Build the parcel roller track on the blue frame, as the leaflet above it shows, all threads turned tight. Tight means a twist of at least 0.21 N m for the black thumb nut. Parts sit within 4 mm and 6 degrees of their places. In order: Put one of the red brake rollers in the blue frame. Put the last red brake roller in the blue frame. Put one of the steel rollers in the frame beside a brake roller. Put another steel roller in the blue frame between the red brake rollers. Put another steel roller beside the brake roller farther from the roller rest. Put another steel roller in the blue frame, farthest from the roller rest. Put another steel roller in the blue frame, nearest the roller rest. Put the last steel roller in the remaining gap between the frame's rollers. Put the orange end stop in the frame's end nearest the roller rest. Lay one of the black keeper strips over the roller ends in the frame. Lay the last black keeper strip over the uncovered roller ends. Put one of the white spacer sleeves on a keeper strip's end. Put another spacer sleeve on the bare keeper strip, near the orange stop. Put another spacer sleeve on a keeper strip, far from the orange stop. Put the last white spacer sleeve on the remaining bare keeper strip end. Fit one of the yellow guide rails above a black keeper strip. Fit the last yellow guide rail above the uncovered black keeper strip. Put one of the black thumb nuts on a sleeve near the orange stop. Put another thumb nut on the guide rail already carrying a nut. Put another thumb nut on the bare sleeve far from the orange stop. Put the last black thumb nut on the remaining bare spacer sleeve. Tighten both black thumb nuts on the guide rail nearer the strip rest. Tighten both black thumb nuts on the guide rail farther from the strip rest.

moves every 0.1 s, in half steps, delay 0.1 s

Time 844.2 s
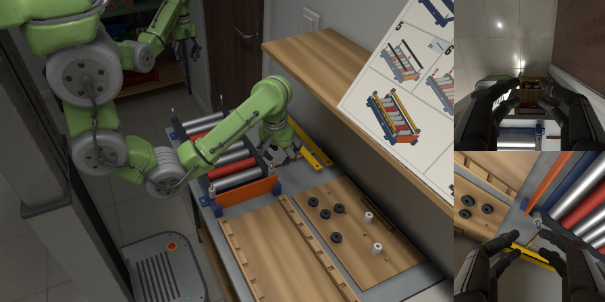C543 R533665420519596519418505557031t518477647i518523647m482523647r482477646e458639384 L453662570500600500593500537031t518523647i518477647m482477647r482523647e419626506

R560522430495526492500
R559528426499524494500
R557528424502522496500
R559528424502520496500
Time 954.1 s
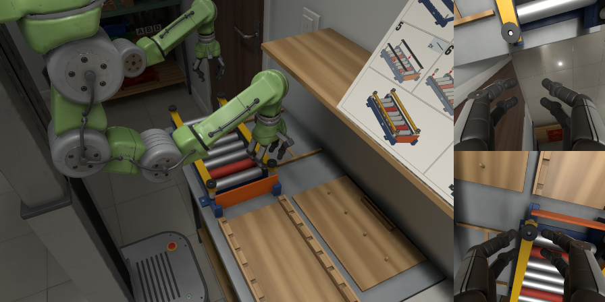C543 R522669425502600508428507431039t519473647i518528646m482527646r482473647e454626386 L478664533497600507405499468040t518528646i518472647m482472647r482528647e418613482

R493504489494418499500e500502500 L520504434500394498500e509506487
R495504488496418498500e504506502 L518508438500394500500e507506489
R497502488496418498500e502506500 L515512448498396500500e507498493
R497502488496418498500 L508518461498396500500e504502496
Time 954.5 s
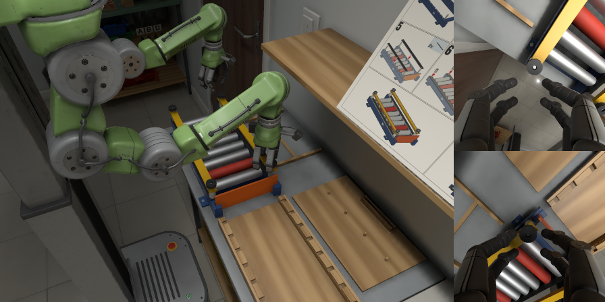C543 R521671422499600504482504402039t519473647i518528646m482527646r482473647e454627386 L482665519493600503457500410040t518528646i518472647m482472647r482528647e420614479

R499500488494418499500e500492500 L503520472500396498500e500502496
R501500488494418497500e502500502 L502518480500396498500e498504498
R503500488496418496500 L502516484500394500500
R503500488496418498500e500498498 L505510487500394500500e500492500
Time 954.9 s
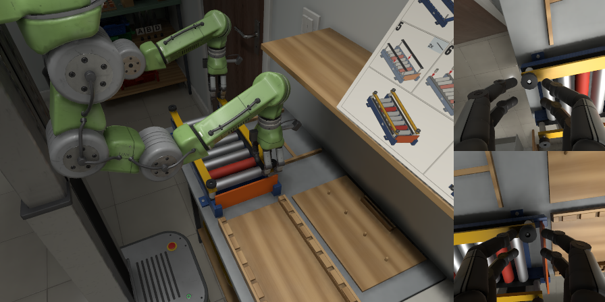C543 R521671419500600499543499410039t519473647i518528646m482527646r482473647e454625386 L483670513493600497534500406040t518528646i518472647m482472647r482528647e420614479

R503500492496438498500 L503504490500420500500e500498500
R502500496498470498500 L501500494500462500500
L500498498
hold
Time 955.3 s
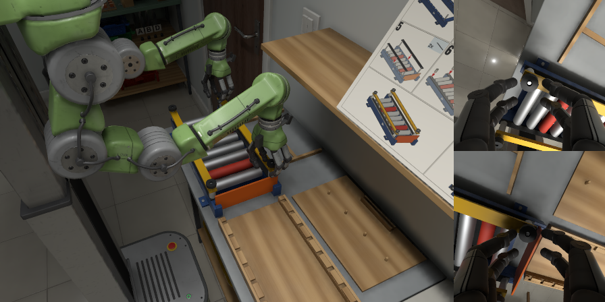C543 R522671418502600497573497431039t519473647i518528646m482527646r482473647e454625386 L485671511495600495573500431040t518528646i518472647m482472647r482528647e419614479

Re496446498
Re496446498
R498498500
hold
R498498500
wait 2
R496498500t499503500i500498500m500498501r500503500 Lt500498500i500503500m500503500r500497500
Rt499509500i500492500m500493501r500508500 L496498498t500492500i500508500m500509500r500492500
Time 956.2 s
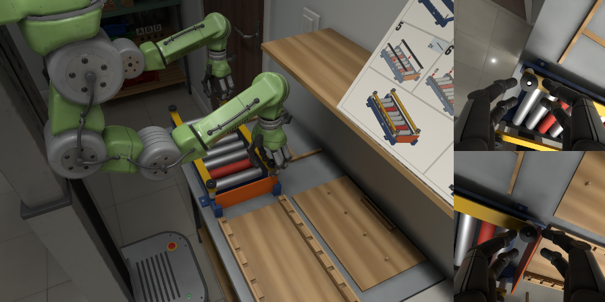C543 R522671418502600497572497431039t519473647i518527646m482527646r482473647e454625386 L484671511495600495572500431040t518528646i518472647m482472647r482527647e419614479

Rt500506500i500494500m500495500r500505500e498490500 Lt500489500i500512500m500512500r500489500e500502500
R496500500500508500500t500505498i500493498m500493498r500507498 L498498500500508500500t500497500i500505499m500505499r500495499
R492500505504548502500t500509497i500487496m500487496r500513496e500492500 L494498505500548500500t500493497i500511496m500510496r500490496
R491500511506592503500t500514495i500480493m500481493r500519493e502500502 L491500509500592498500t500488495i500518492m500515493r500485493
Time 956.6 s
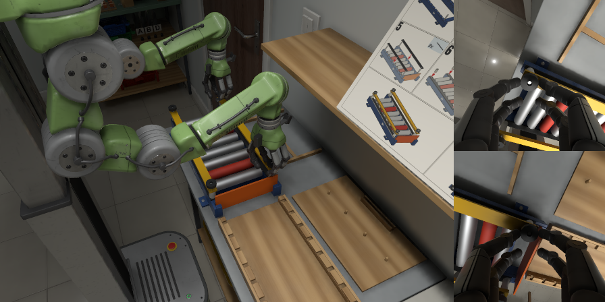C543 R521671419501600498561498420026t518479646i518521646m482517645r482483645e453623385 L484671512494600495561500421026t519521646i518479647m482483645r482517645e419615479

R493498515506612503500m500485494 L493500515500612498500i500519492m500515494r500485494
R495498514506616503500t500515495i500480493m500490496r500510496 L496498516500616500500t500486495i500521492m500511496r500489496
R499498516508618501500r500505498 L499498516500618500500i500520493m500505499r500494499
R503498514508618501500m500495499 L503498514500618500500
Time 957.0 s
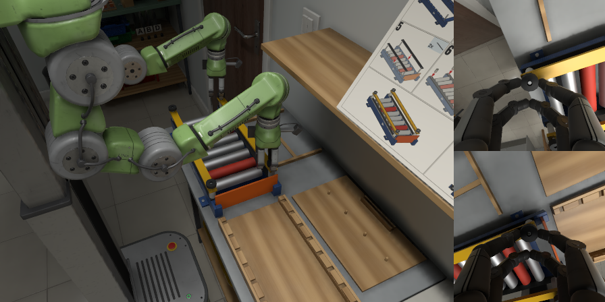C543 R520671423499600504478503402024t518480646i518520646m482506641r482494641e454627386 L483671515493600501479499402024t519520646i518480646m482494642r482506641e420620479

R507498513508616503500 L507498513502616500500m500505498
R509498511508616503500 L511498511500618500500
R511498507508618503500 L513498507500618500500
R514498505508616503500 L514498505500616500500
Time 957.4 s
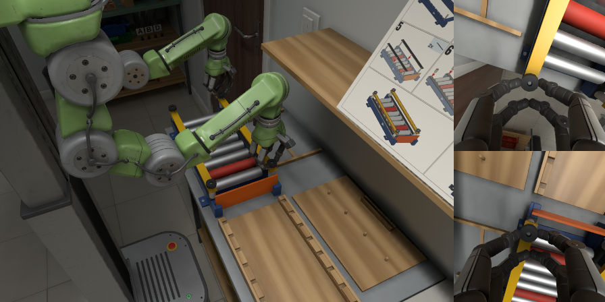C543 R523671426503600509411507455024t518479647i518519645m482506642r482494641e456633387 L485671518496600506411500454024t519520646i518480646m482494642r482506642e421625480

R514498501508616503500 L514498501500618500500
R514498497506618503500 L516498497500618500500
R514498495506618503500 L515498493500616500500
R513498491508616501500 L513498491500616498500
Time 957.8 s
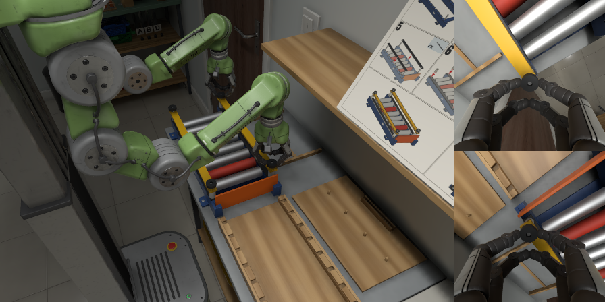C543 R527671426509599509409504540024t518480647i518519645m482506642r482494641e457636387 L489671519502600507408499540024t519520646i518481646m482494642r482506642e422629480

R511498487508618501500 L511498487500618498500
R508498483508616503500 L509498485500616500500
R504500482506616503500 L504498484500616500500
R500500482506616503500 L502498482500616500500
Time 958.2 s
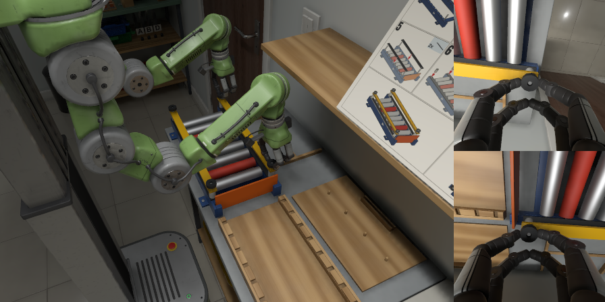C543 R529671423513599505473499596023t518481647i518520646m482506642r482494641e458639388 L492671516507600502473500596024t519520646i518481646m482494642r482506642e422632480

R496500482508618503500 L498498482500618500500
R494500482508618503500 L494498482500618500500
R490500483508616503500 L490498483500616500500
R487500485508616503500 L487498485500616500500e498494500
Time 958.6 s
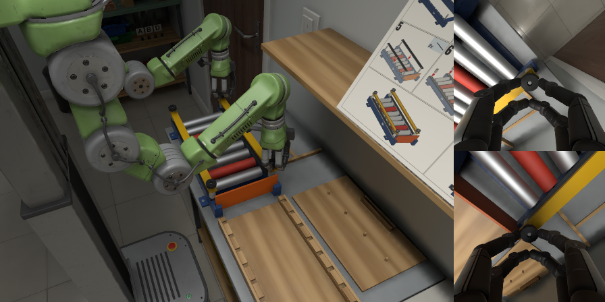C543 R528671419512599499558494581023t518481646i518520646m482506642r482494641e458640388 L491671512506600496558500582024t519520646i518481646m482494642r482506642e422633480

R485500489506616503500 L485498489500618500500e498482498
R483500492506616503500 L483498492500618500500e498480498
R482500496508616503500 L482498496500616500500
R484500498508608501500 L482498498500608500500
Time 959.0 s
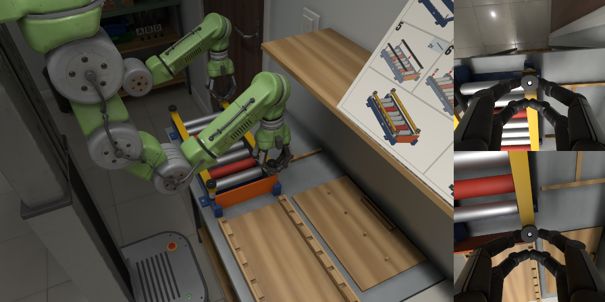C543 R525671417507600496600494506023t518481646i518521646m482506642r482494641e458639388 L488671510500600493600500507024t519520646i518480646m482494642r482506642e422630480

R488500499504568502500t501513495i499479492 L488498499500568500500
R494498499e500498500 L496498498500524500500e500492500
Rt501511496i499482494m500498499r500503500
Rt500509497i499484495m500500499r500501501
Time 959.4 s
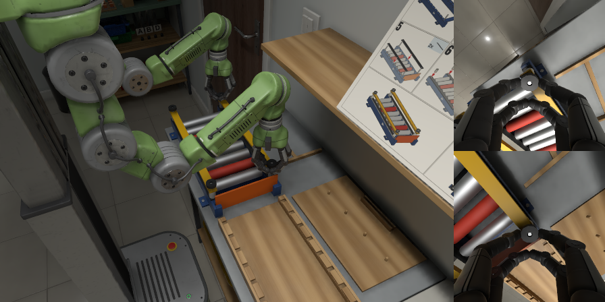C543 R524671417505600496597495476023t518481646i518521647m482506642r482494642e457638387 L486671510498600493597500477024t519520646i518480646m482494642r482506642e422630480

Rt500506498i499490497m500502501r500499501 Lt500490497i500515495m500504498r500496498
Rt500502499i500496499m500500501r500500499 Lt500497499i500505499m500501500r500499500
Rt500499500i500500499m500499500 Lt500501500i500499500m500499500r500501500
Rt500499500i500501500m500500499r500499499 Lt500501500i500499500m500499500r500501500
Rt500498500i500501500m500501499r500498500 Lt500502500i500499500m500498500r500502500
Rt500498500i500502500m500502500r500497500 Lt500502500i500498500m500498500r500503500
Rt500495500i500505500m500508502r500491502 Lt500505500i500495500m500492501r500509501
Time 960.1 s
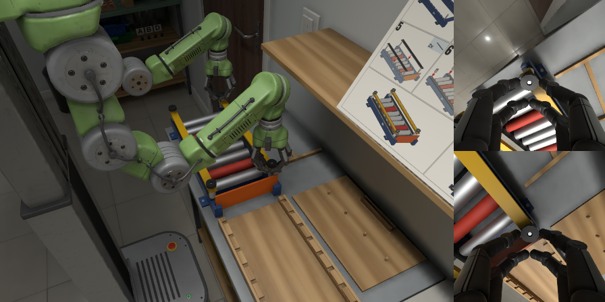C543 R524671417505600496597494477029t518478646i518523647m482508642r482491642e457638387 L486671510498600493597500477030t519523646i518477647m482491642r482508642e422630480

Rt500495500i500506500m500515503r500486503 Lt500505500i500494500m500486503r500515503
Rt500496500i500503500m500515503r500486504 Lt500503500i500497500m500486503r500514503
Rm500511502r500490503 Lm500489503r500511503
R500498498500494500500m500506502r500494502 L498498500500492500500
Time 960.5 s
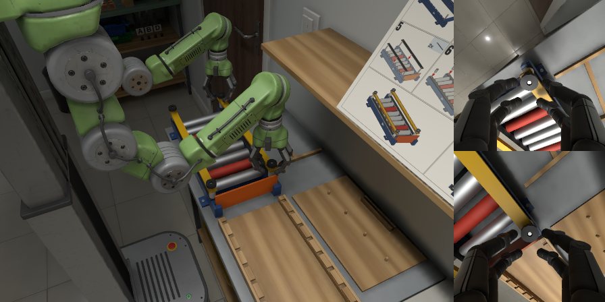C543 R524671417505600496597494477039t518473647i518528647m482524645r482477646e457638387 L486671510498600493597500477039t519527646i518473647m482477646r482523646e422630480

R506498497496452498500r500496501 L506498499500452500500m500496501r500504501
R512496499494406497500m500502501 L512498499500408500500
R514496503494386497500m500501500 L514498501500386500500
R514494505494384497500 L513496505500382500500
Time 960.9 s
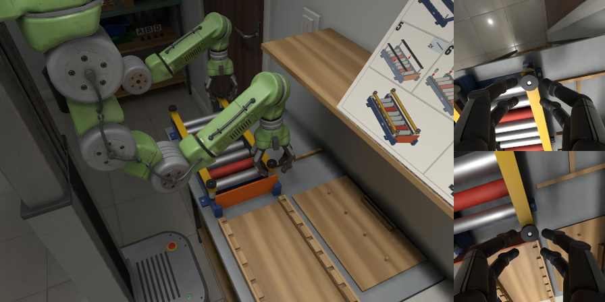C543 R526671418509600496594493534039t518473647i518528647m482527647r482473647e457638387 L489671510502600493594500534039t519527646i518473647m482473647r482527646e421628480

R513494509494384497500 L511496509502384500500
R509496511492384497500 L509498511502384500500
R505498514492384497500 L507498513500384500500
R503496516494384497500 L503498516500384500500e500494500
